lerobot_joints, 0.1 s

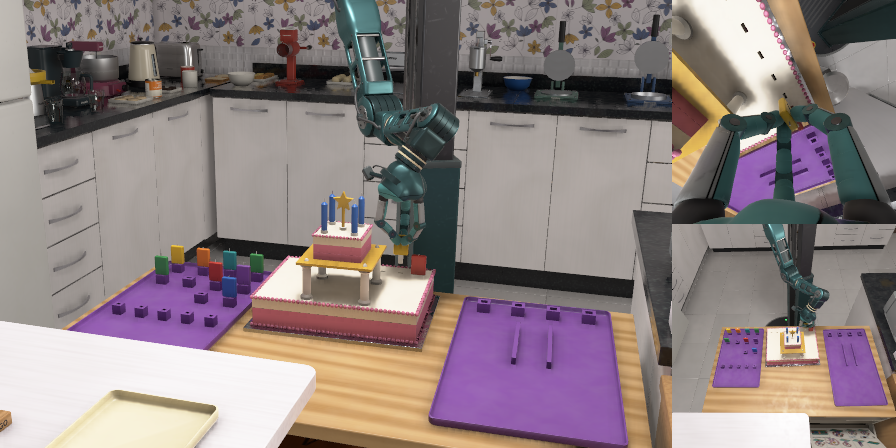R joints -105 25 79 -39 -107 -96, 27 417 145, -2 -7 -100, -99 -17 4, 6, tips 0 -8 149, 15 9 153, -7 4 149. Torso joints 834. Base. Camera 347 1959 653, -11 -95 -29, -99 12 1
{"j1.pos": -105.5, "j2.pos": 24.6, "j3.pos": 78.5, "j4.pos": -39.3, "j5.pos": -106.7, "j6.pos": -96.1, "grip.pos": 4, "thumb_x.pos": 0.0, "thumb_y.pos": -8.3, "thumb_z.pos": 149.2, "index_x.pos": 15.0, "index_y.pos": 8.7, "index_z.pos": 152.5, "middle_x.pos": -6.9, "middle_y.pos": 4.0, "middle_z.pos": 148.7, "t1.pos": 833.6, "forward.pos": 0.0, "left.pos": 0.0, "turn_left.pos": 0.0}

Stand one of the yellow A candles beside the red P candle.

{"j1.pos": -105.4, "j2.pos": 24.9, "j3.pos": 75.4, "j4.pos": -38.8, "j5.pos": -105.7, "j6.pos": -92.7, "grip.pos": 0, "thumb_x.pos": 0.0, "thumb_y.pos": -3.3, "thumb_z.pos": 147.2, "index_x.pos": -1.0, "index_y.pos": -1.3, "index_z.pos": 143.5, "middle_x.pos": 1.1, "middle_y.pos": -1.0, "middle_z.pos": 143.7, "t1.pos": 833.6, "forward.pos": 0.0, "left.pos": 0.0, "turn_left.pos": 0.0}
